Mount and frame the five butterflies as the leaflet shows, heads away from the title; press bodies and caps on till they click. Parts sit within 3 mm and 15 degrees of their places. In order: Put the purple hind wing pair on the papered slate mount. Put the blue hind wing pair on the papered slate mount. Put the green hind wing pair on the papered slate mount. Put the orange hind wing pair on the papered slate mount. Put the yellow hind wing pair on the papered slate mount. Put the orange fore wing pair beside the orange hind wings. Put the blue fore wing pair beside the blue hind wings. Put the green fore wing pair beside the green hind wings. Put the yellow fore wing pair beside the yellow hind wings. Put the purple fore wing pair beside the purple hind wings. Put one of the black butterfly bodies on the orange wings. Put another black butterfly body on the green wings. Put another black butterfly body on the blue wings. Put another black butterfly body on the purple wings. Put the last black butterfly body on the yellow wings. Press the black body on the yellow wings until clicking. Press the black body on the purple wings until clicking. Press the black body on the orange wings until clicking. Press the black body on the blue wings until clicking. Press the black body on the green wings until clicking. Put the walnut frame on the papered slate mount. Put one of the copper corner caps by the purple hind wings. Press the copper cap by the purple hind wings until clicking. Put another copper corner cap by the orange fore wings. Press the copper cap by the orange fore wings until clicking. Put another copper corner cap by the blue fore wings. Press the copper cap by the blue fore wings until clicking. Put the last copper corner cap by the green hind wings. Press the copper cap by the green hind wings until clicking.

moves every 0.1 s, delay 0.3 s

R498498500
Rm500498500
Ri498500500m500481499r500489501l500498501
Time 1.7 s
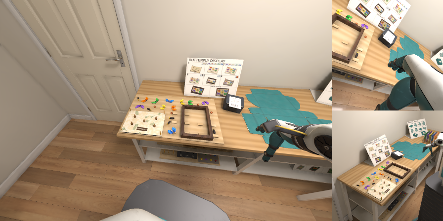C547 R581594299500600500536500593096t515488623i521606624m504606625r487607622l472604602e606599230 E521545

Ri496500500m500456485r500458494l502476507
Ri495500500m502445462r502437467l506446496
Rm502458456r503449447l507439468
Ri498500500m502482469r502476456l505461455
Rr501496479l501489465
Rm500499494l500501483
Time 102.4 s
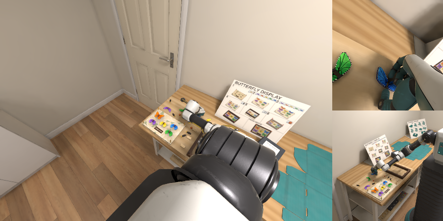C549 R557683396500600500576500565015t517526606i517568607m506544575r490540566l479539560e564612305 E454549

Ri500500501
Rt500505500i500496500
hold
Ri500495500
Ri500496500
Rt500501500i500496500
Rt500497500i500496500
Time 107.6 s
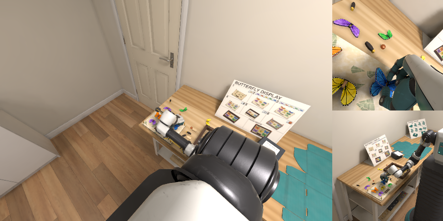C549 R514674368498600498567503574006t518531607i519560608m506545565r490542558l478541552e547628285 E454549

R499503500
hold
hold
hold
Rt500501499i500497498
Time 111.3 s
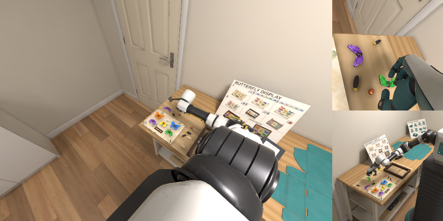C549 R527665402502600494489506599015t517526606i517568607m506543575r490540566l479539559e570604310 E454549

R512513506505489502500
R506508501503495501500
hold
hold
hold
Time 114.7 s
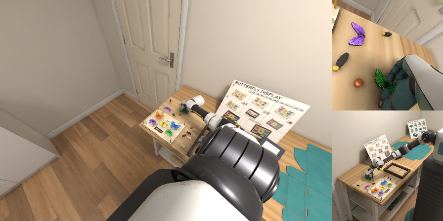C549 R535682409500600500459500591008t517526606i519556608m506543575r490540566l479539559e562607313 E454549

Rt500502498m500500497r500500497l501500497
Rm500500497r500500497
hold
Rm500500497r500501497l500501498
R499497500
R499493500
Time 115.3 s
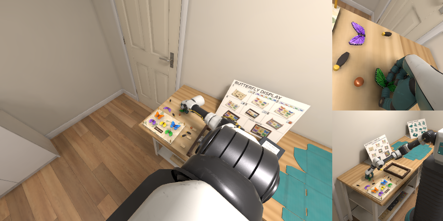C549 R536682409500600500459500591007t517529607i519558608m506544569r490540561l479539555e563607314 E454549

R499488500m500501498r500501498l500501499
R498484499
R493479497499502499500
R487474494497505499500
R480470490496510498500
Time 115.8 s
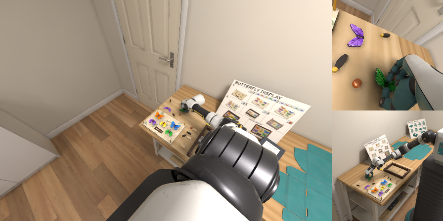C549 R536680409500600500459500591007t517529606i519558609m506544566r490541558l479540553e564606313 E454549

R476469485496513497500
R471473477497517497500
R469480469498520497500
R469488461500523498500
R471492456502524498500
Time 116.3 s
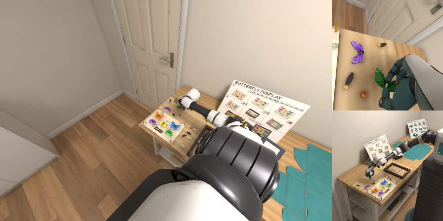C549 R527667405503600495473506596007t517529606i519558609m506545565r490541558l479541552e569602313 E454549

R475496452503525499500
R477499449503526500500
R481502448503526501500
R482505448503526501500
R485513450502526501500
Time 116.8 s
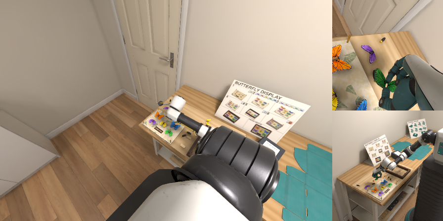C549 R513662384503600496515503599007t517529606i519558609m506545565r490541558l479541552e563615302 E454549

R486520454501525501500
R489524465500520501500
R492523477499515500500
R496514489499508500500
R498505496
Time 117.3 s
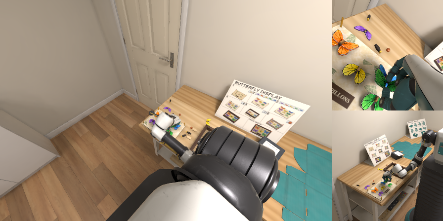C549 R506668360500600501557499582007t517529606i519558609m506545565r490541558l479541552e543631278 E454549

hold
hold
hold
R499501499503501500500
R499503499505502500500
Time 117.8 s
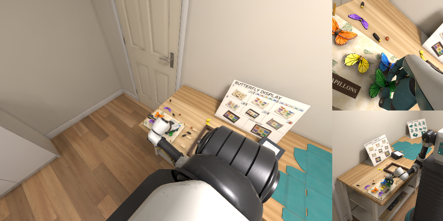C549 R505673355500600500565500576007t517529606i519558609m506545565r490541558l479541552e537633272 E454549

R499504499
R499502500
R499503500
R499504500
R499504499
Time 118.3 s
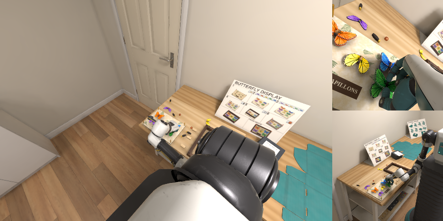C549 R505674356500600504567497575007t517529606i519558609m506545565r490541558l479541552e536633270 E454549

R499503499t501501499i501494496m500500499r500501500
hold
hold
hold
Rt500501500i500497499
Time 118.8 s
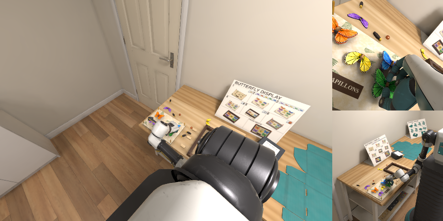C549 R504677356500600504567497575007t517529606i519558609m507545565r490542558l479541552e536633270 E454549

Rt500501500i500500501
Rt500498500i500502500
Rt500495500i500504500
Rt499492500i499513499m500499503r500500502l500500502
R500499500t499497500i498511499m500499506r500500503l500499504
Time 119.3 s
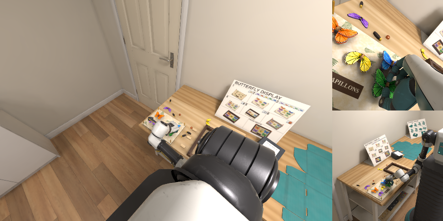C549 R504677356499600504567497575007t517529607i519558609m507545564r490542558l479541552e536633270 E454549

Ri499507499m500499507r500499504
Rt500502500m500500506r499500504l500500503
Rm500500504r500500502l500500502
Rr500500502
Rr500500502l500500501
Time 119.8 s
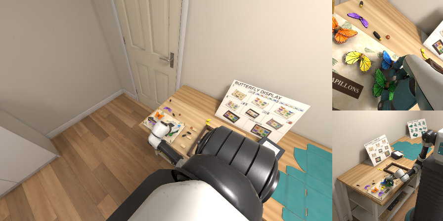C549 R505677356499600504567497575018t516524607i517570608m507543571r490541561l478540556e536633270 E454549

Rm500500501l500500501
Rr500499501
Rr500499502l501499502
R499496499t500503499i500497499m500500499r500499501l501499501
R499493499t500500499i499500500m499500500
R499490499t500503499i500497499m500500499l500500499
R499488500t500499500i500500501m500500501l501500500
R499486500t500502500i500497499m500500499l500500499
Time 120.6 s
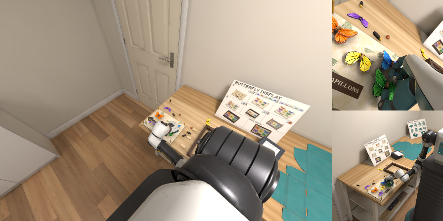C549 R505676356500600504567497575016t517525606i517570607m506543574r490541566l479539560e536633270 E454549

R501484501500501500500t500499501i500500501m500500501l500500501
R510484507501505500500
R521485515501510500500
R533488523500516500500
R542490529500520500500
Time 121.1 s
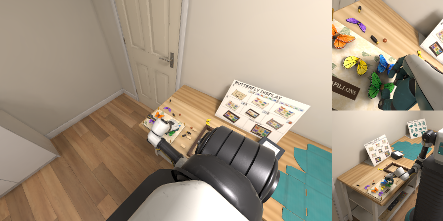C549 R505671356499600504567497574013t517527606i517567607m506543573r490540566l479539559e537633271 E454549

R546491530500522499500
R548492529500523498500
R549493527499524498500
R549492525499525498500
R551491523499527499500
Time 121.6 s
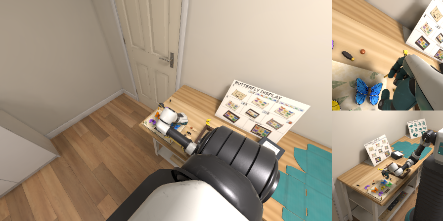C549 R522665367501600505585497553015t517526607i517568608m506543574r490540566l478539560e551626288 E454549

R552492519499527499500
R553494515498528500500
R552498509498528501500
R551507502499527502500
R547517496500525502500
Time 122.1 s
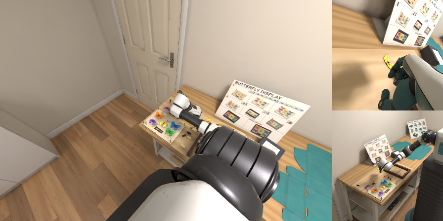C549 R549662380504600502599495510015t517526607i517568608m506543574r490540566l478539560e564611307 E454549

R537522492500520502500
R524520491500513502500
R511512494501506501500
R503503497
hold
